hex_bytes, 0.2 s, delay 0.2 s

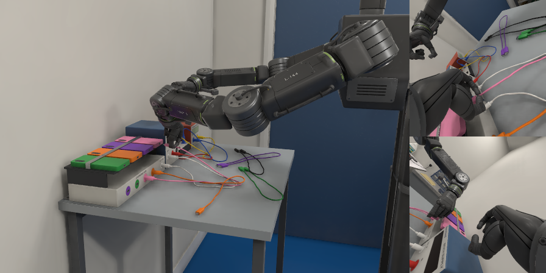R -106 226 1390, -47 77 -43, -38 -61 -69, 7, tips 15 26 90, 15 53 92, 6 36 62, -9 34 55, -18 33 50. L -96 341 1229, -13 99 8, -28 4 -96, 0, tips 15 -31 90, 16 -45 92, 5 -37 57, -8 -35 50, -18 -34 46. Base. Camera 1255, 0 24 97, 100 -1 0

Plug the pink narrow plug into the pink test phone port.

800800800800800800EB18008008008008008008008008008008008008008008007CA7FA7F784185A7D1FF2800800800800800800800800800800800800800800800800800800
